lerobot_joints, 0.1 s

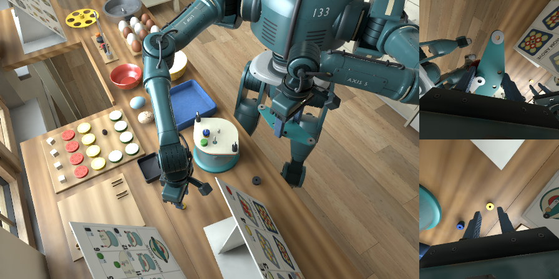R joints 88 18 -107 55 -81 75 -60, 597 -153 60, 0 0 -100, 99 10 0, 36. L joints 101 28 -85 110 103 -97 149, 383 65 241, 0 1 -100, 91 -41 -1, 59. Torso joints 444. Base. Camera 921 92 869, -54 -25 -80, -38 92 -3
{"right_j1.pos": 88.3, "right_j2.pos": 18.0, "right_j3.pos": -107.0, "right_j4.pos": 54.9, "right_j5.pos": -81.2, "right_j6.pos": 75.0, "right_j7.pos": -60.0, "right_grip.pos": 33, "left_j1.pos": 100.6, "left_j2.pos": 28.0, "left_j3.pos": -84.7, "left_j4.pos": 109.9, "left_j5.pos": 102.5, "left_j6.pos": -96.7, "left_j7.pos": 148.7, "left_grip.pos": 53, "t1.pos": 443.6, "forward.pos": 0.0, "left.pos": 0.0, "turn_left.pos": 0.0}

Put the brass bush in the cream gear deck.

{"right_j1.pos": 87.7, "right_j2.pos": 17.7, "right_j3.pos": -107.1, "right_j4.pos": 54.3, "right_j5.pos": -81.4, "right_j6.pos": 74.6, "right_j7.pos": -60.2, "right_grip.pos": 33, "left_j1.pos": 100.6, "left_j2.pos": 28.0, "left_j3.pos": -84.7, "left_j4.pos": 109.9, "left_j5.pos": 102.6, "left_j6.pos": -96.8, "left_j7.pos": 148.7, "left_grip.pos": 49, "t1.pos": 443.5, "forward.pos": 0.0, "left.pos": 0.0, "turn_left.pos": 0.0}
